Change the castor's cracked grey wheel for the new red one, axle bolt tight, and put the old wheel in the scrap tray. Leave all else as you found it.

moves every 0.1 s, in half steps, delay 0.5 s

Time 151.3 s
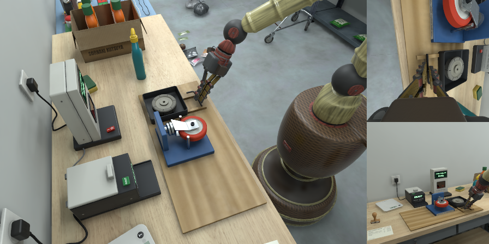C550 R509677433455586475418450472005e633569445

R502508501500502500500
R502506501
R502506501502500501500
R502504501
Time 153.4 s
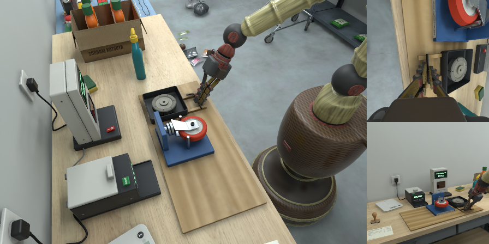C550 R509680433455586477418450472007e632569445

R509478503
R518454509
R524430511
R524420509500500500540
R521410506500500500540
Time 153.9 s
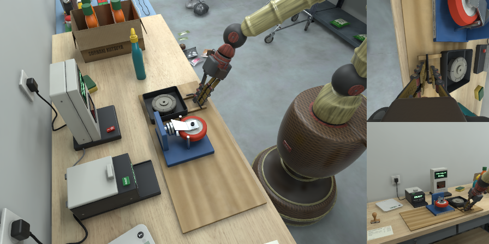C550 R509680433455586477418450472013e631569445

R519402505501500498540
R517398506501500498540
R515402505500500500540
R513418505500500500540
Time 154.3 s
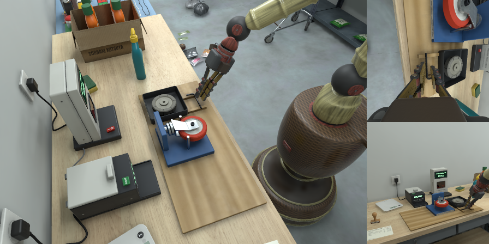C550 R512669435455586477418450472014e640566445

R509438503498500499540
R504468501498500499540
R502488501500498500540
R502498501500498500536
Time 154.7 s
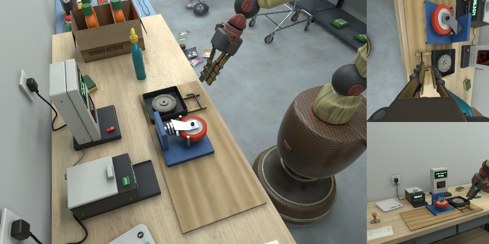C550 R516649436455586477418450472023e649563445

R502496501500500500500
hold
R502498501
hold
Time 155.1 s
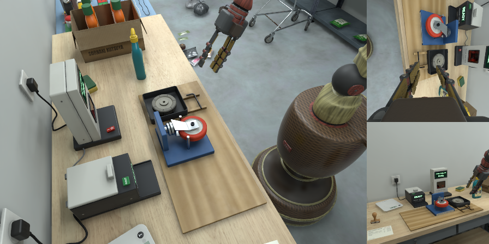C550 R517639436455586477418450472058e651562445

hold
hold
hold
hold
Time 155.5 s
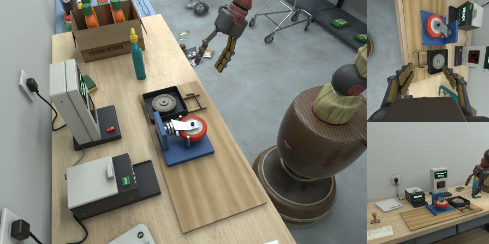C550 R517638436455586477418450472090e651562445

hold
hold
hold
hold
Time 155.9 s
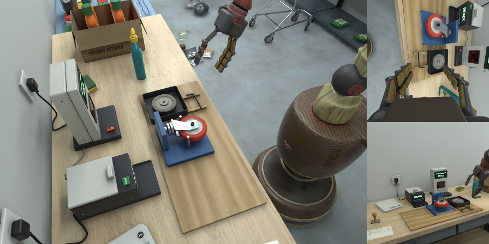C550 R517639436455586477418450472089e651562445

hold
hold
hold
hold
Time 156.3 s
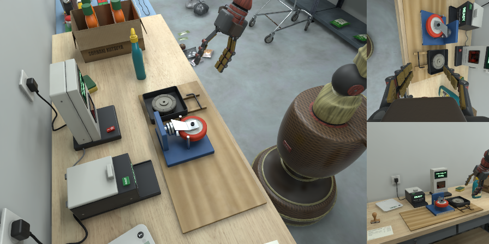C550 R517639436455586477418450472089e651562445

done
